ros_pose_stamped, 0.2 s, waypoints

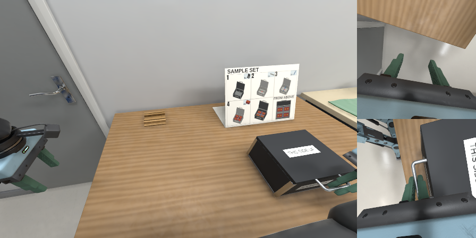R 248 -476 110, 2 42 -91, 100 -1 2, 8. L 419 304 147, 0 -1 -100, -100 -5 0, 60. Base. Head -11 41. Camera 194 -16 486, 74 -14 -66, -19 -98 0
right_pose: {position: {x: 0.2482, y: -0.4759, z: 0.1099}, orientation: {x: -0.693, y: -0.687, z: -0.160, w: 0.145}}
right_gripper: {position: 0.0078}
left_pose: {position: {x: 0.4194, y: 0.3036, z: 0.1470}, orientation: {x: 0.723, y: -0.690, z: 0.003, w: 0.001}}
left_gripper: {position: 0.0602}
base: {forward: 0.0000, left: 0.0000, turn_left: 0.000}
head: {pan: -0.191, tilt: 0.714}

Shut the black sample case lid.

right_pose: {position: {x: 0.2481, y: -0.4760, z: 0.1099}, orientation: {x: -0.694, y: -0.686, z: -0.160, w: 0.145}}
right_gripper: {position: 0.0278}
left_pose: {position: {x: 0.4192, y: 0.3037, z: 0.1473}, orientation: {x: 0.723, y: -0.690, z: 0.003, w: 0.001}}
base: {forward: 0.0000, left: 0.0002, turn_left: 0.000}
head: {pan: -0.189, tilt: 0.715}
